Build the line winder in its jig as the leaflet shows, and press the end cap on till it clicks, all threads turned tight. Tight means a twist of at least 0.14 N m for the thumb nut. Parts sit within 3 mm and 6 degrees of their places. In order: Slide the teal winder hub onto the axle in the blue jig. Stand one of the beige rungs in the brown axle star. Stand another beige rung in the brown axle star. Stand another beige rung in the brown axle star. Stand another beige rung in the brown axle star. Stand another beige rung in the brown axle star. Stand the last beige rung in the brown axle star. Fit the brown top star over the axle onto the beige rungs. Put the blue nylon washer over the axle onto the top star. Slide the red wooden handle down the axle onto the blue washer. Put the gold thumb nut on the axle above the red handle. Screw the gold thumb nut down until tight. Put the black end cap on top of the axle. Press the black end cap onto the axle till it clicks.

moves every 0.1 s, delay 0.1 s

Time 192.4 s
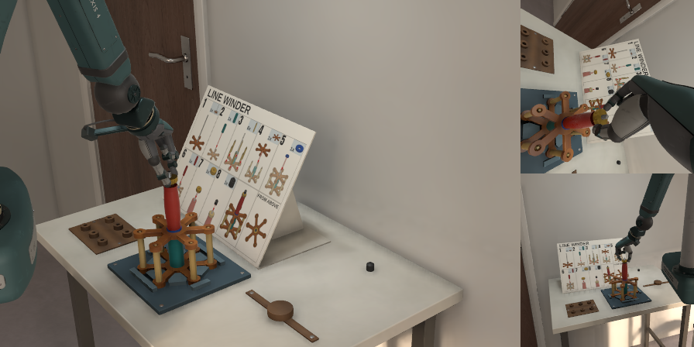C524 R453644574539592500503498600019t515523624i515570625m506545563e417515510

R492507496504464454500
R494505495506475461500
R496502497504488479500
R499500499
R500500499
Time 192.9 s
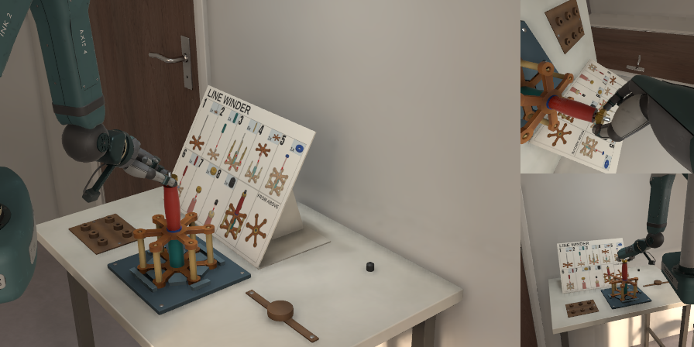C524 R452644573574562527465500594019t515524624i515570625m506545563e419522519

R500500499500500500500
hold
R500500500t500505500i500496500m500498512
R501501500500501502500
R501501501499502503500t501500500i500496500
R501500501499502504500t501501500i500501500
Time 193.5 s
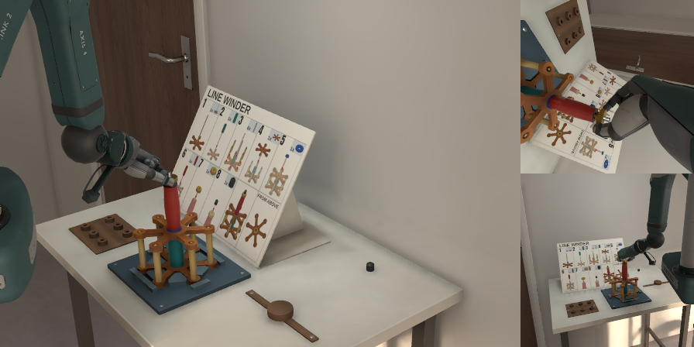C524 R452645573573563526466500594015t514525625i515567625m506543574e419522519

R502498502497508514500t501506499i500497499m500501500
R505496504494519530500t501510498i501493498m500500497
R506494505495531541500t501513497i501490498
R507495504499539543500m500500497
R507496503505543539500m500500497
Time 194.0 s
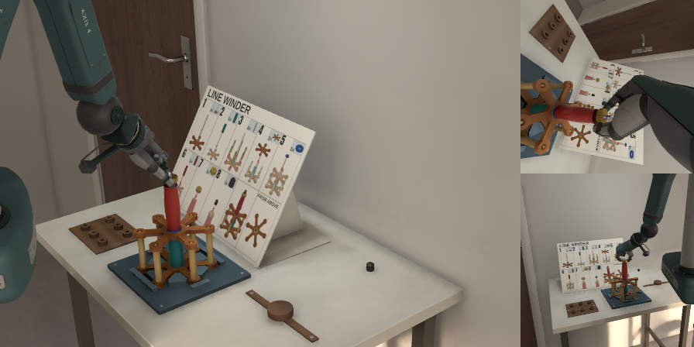C524 R453644574543590502497499600013t514526624i515566625m506543572e417516510

R507497500510546535500m500500497
R507498498515547531500m500500497
R506500496519547528500m500500497
R504501494525546525500
R503502492531544522500t503511498m500500497
